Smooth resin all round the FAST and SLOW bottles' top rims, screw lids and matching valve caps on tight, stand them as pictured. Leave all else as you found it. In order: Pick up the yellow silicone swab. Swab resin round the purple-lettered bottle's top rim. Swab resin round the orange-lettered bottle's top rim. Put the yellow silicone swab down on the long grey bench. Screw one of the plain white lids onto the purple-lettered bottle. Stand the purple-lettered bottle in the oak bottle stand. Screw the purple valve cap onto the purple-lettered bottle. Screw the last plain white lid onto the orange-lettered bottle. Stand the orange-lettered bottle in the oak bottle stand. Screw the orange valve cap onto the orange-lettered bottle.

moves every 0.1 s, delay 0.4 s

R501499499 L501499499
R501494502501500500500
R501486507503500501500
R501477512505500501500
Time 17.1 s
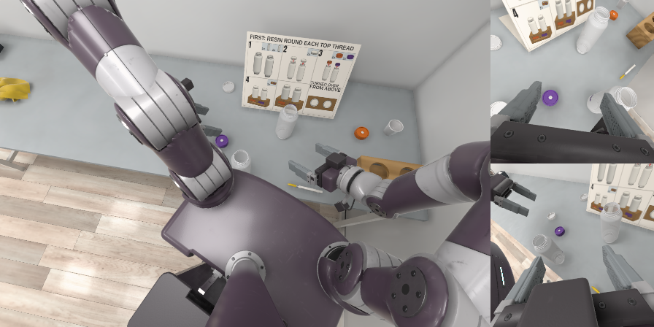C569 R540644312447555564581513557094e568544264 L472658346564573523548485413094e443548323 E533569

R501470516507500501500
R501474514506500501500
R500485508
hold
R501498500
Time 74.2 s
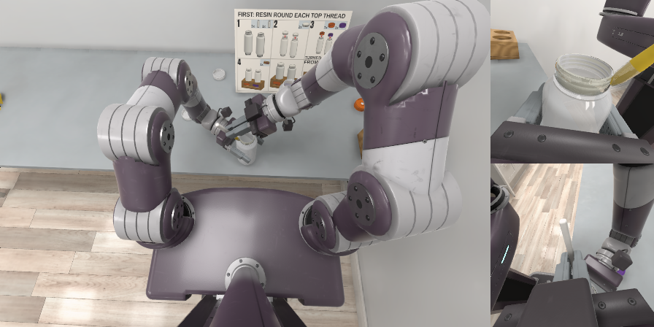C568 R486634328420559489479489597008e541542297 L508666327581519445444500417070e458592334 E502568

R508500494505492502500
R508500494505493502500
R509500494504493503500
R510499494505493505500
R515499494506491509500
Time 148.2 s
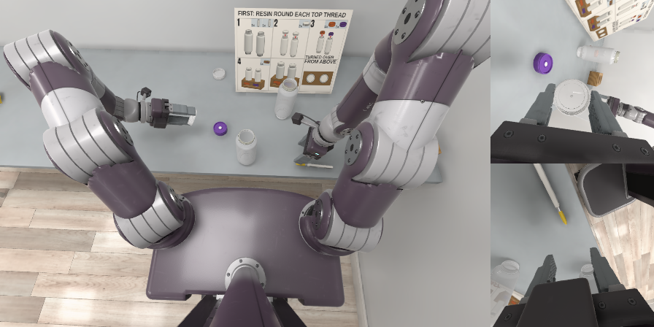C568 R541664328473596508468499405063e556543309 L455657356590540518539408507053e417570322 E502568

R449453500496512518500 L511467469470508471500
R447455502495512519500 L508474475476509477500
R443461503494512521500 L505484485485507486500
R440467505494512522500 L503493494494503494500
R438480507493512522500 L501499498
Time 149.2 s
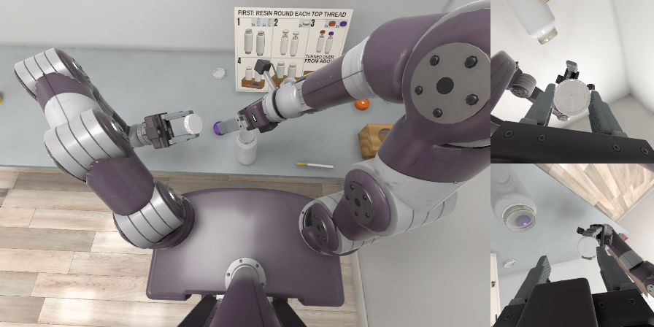C568 R484623331426565517445455430076e543530279 L463632333596472504479440577053e411580324 E502568

R501499499500501502500
hold
hold
hold
hold
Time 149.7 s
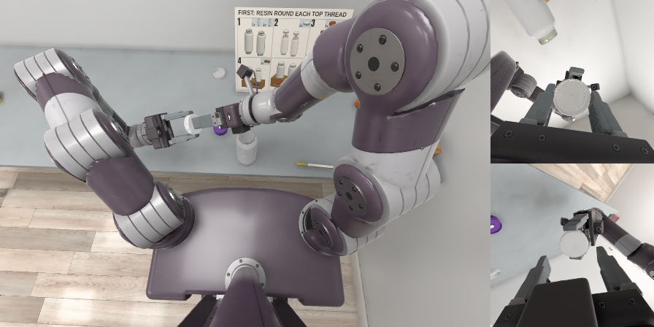C568 R471624333418553519448442437076e535534290 L463632333596472504479440577053e412580323 E502568

R501498499
R501498500
hold
hold
R501499499
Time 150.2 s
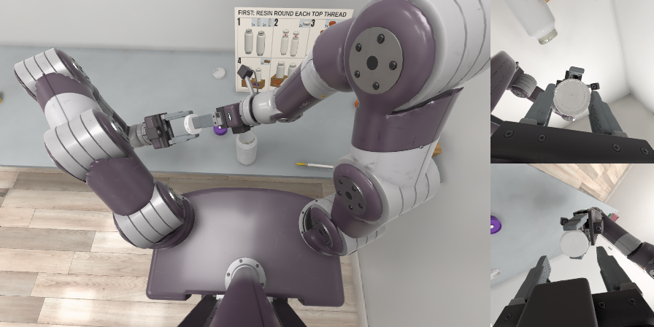C568 R471624333417553519448441437076e535535291 L463632333596472504479440577053e412580324 E502568

hold
R499500499e496497506
R496502498
R491506497500500500492 L501499499
R485511497
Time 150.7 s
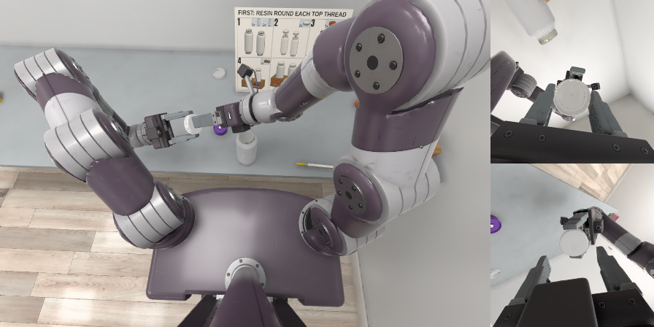C568 R471624333417553519448441437076e535535291 L463632333596472504479440577053e412580324 E502568

R481513498e485512509
R482512500500500501500
R487508501
R493503501
R498502499
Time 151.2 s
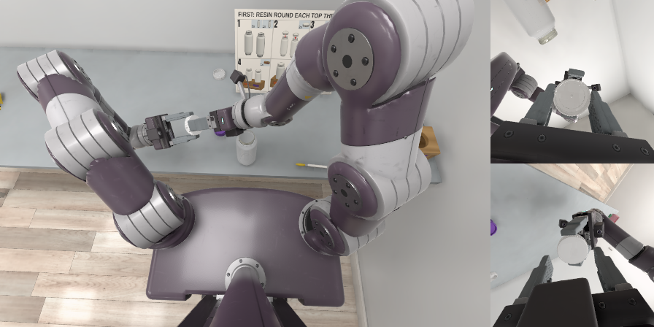C568 R465629333417553519448441438068e531537294 L463633333596472504479440577053e411581324 E502568

R500500499
hold
R501499499501500500460
R501499499500500500460
R501499499500500500460
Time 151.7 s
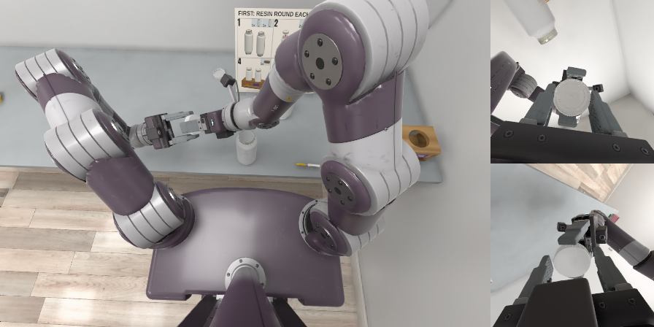C568 R460632334417552519449441438068e526540297 L463633333596472504479440577053e412581324 E502568

R501499499500500500490
R501499498500500500490
R501499498500500500490
hold
R501499499
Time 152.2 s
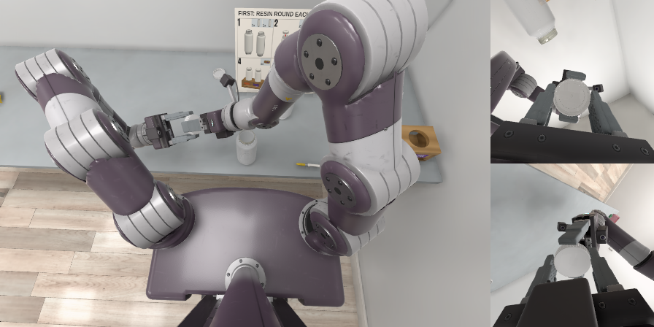C568 R460632334417552519449441437055e526540297 L463633333596472504479440577053e412581324 E502568

hold
L502499499500500500500
hold
hold
L501500499500500500523
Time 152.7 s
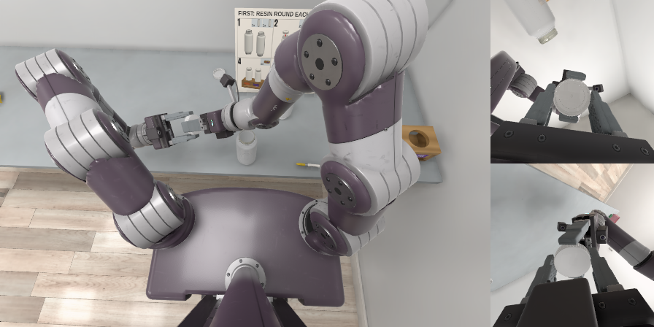C568 R460632334417552519449441437055e526540297 L463633333596472504479440577053e411581324 E502568

hold
L501499499
hold
hold
hold
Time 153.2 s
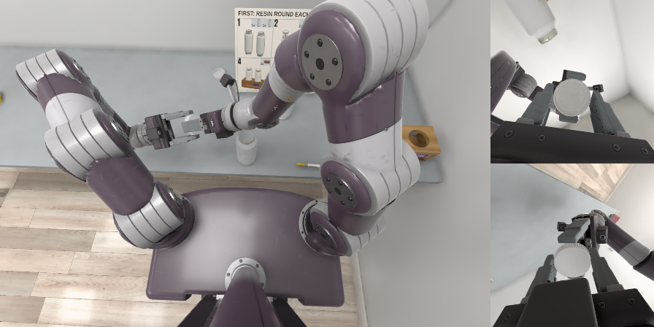C568 R460632334417552519449441437055e526540297 L463633333596472504479440577074e411581324 E502568

hold
L496502499
L489505500501500500503
R502498500 L480509500506500502500
R503497502501501500500 L473512500512500504503
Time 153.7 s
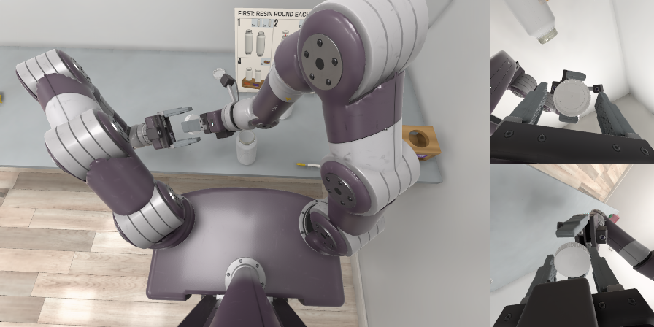C568 R460632334417552519449441437055e526540297 L463633333596472504479440577076e412581324 E502568

R509490511504504500500 L476513499525500506500
R517481522506507499500 L484512498539501509504
R525471534509511497500 L499511499549503510500
R531465542511514496500 L512510500552506509503
R534461546513515496500 L523509501553509506500
